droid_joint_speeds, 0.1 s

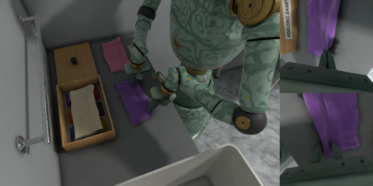R joints 27 10 -62 97 59 -119 15, 336 -17 14, 7 -1 -100, 100 -3 7, 33. L joints 23 43 -74 121 24 -91 14, 332 161 23, 49 -1 -87, -87 4 -49, 2. Torso joints 338. Base. Camera 540 583 782, -21 -55 -81, -94 35 -1

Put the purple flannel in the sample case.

[0.03, 0.01, 0.00, -0.02, -0.05, 0.08, -0.03, 0.75, 0.00, 0.00, 0.00, 0.00, 0.00, 0.00, 0.00, 1.00, 0.000, 0.000, 0.000, 0.00]
